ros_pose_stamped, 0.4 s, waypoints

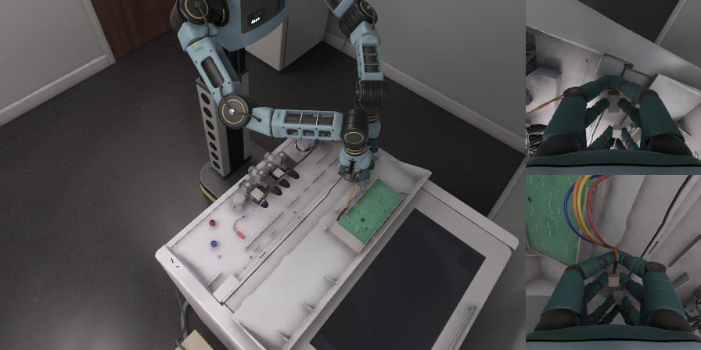R 615 -123 1042, 19 16 -97, -90 -36 -24, 0, tips 19 -1 127, 19 7 131, -19 13 131, -19 -12 131. L 569 -28 1034, 15 -3 -99, 92 38 13, 0, tips 19 2 131, 19 -7 132, -19 -13 130, -19 14 130. Camera 775 -726 1902, -35 40 -84, 73 68 2
right_pose: {position: {x: 0.6152, y: -0.1231, z: 1.0421}, orientation: {x: -0.823, y: 0.554, z: -0.035, w: 0.120}}
right_gripper: {position: 0.0000}
right_thumb: {thumb_x: 0.0190, thumb_y: -0.0011, thumb_z: 0.1270}
right_index: {index_x: 0.0186, index_y: 0.0072, index_z: 0.1305}
right_middle: {middle_x: -0.0186, middle_y: 0.0128, middle_z: 0.1309}
right_ring: {ring_x: -0.0186, ring_y: -0.0123, ring_z: 0.1306}
left_pose: {position: {x: 0.5693, y: -0.0281, z: 1.0337}, orientation: {x: 0.557, y: 0.827, z: 0.030, w: 0.068}}
left_gripper: {position: 0.0000}
left_thumb: {thumb_x: 0.0186, thumb_y: 0.0018, thumb_z: 0.1306}
left_index: {index_x: 0.0186, index_y: -0.0068, index_z: 0.1321}
left_middle: {middle_x: -0.0186, middle_y: -0.0129, middle_z: 0.1301}
left_ring: {ring_x: -0.0186, ring_y: 0.0140, ring_z: 0.1299}

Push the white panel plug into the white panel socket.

right_pose: {position: {x: 0.6113, y: -0.1213, z: 1.0451}, orientation: {x: -0.835, y: 0.532, z: -0.012, w: 0.140}}
right_thumb: {thumb_x: 0.0180, thumb_y: 0.0225, thumb_z: 0.1100}
right_index: {index_x: 0.0186, index_y: -0.0343, index_z: 0.0915}
right_middle: {middle_x: -0.0186, middle_y: -0.0327, middle_z: 0.0923}
right_ring: {ring_x: -0.0186, ring_y: 0.0328, ring_z: 0.0921}
left_pose: {position: {x: 0.5744, y: -0.0392, z: 1.0376}, orientation: {x: 0.545, y: 0.828, z: 0.048, w: 0.121}}
left_gripper: {position: 0.0001}
left_thumb: {thumb_x: 0.0186, thumb_y: -0.0306, thumb_z: 0.1051}
left_index: {index_x: 0.0186, index_y: 0.0390, index_z: 0.0862}
left_middle: {middle_x: -0.0186, middle_y: 0.0303, middle_z: 0.0932}
left_ring: {ring_x: -0.0186, ring_y: -0.0299, ring_z: 0.0942}
